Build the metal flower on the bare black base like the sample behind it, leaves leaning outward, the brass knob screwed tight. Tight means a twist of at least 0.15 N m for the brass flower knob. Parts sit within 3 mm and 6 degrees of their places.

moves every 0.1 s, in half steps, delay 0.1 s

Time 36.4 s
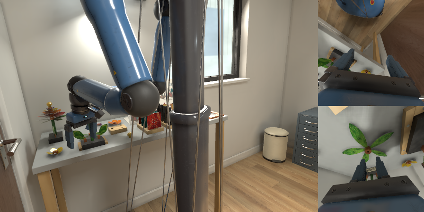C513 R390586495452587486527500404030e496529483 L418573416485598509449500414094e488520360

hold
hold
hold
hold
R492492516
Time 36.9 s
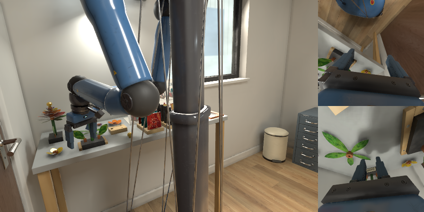C513 R390586495452586486527500404030e496529483 L418573416485598509449500414094e488520360

R482486534501500498500
R478490548
R480498554499500497500
R488506542
R496510524501500503500
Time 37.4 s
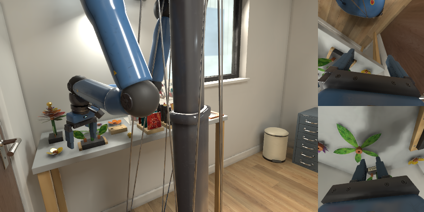C513 R386585504453587486527499404030e489527487 L418573416485598509449500414094e488520360

R501508511
R503504505
hold
hold
hold
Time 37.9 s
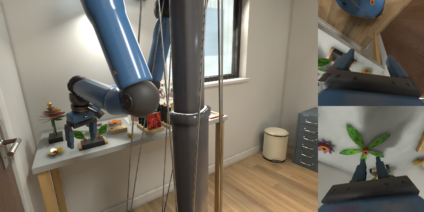C513 R386586508452587487527500404030e488527488 L418573416485598509449500414094e488520360

hold
hold
hold
R496518511
R492536523
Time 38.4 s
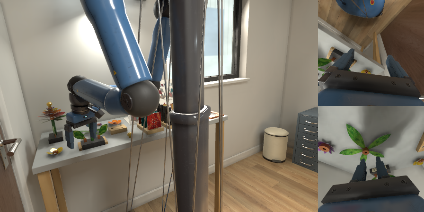C513 R385587508452587487527500404030e488527488 L418573416485598509449500414094e488520360

R494538517
R498532506
R500518500
hold
hold
